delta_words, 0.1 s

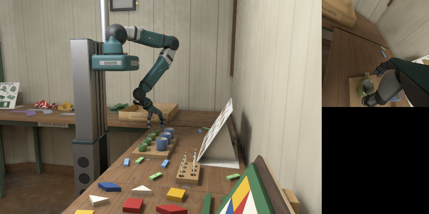R -33 373 1467, 0 100 0, 86 0 51, 69, tips 15 5 124, 21 88 125, 4 88 126. Base. Camera 456, 0 17 99, 100 0 0

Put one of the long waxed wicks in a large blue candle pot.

R up 2 tipaway 0 close 1t500500500i500500500m500500500 B500500500
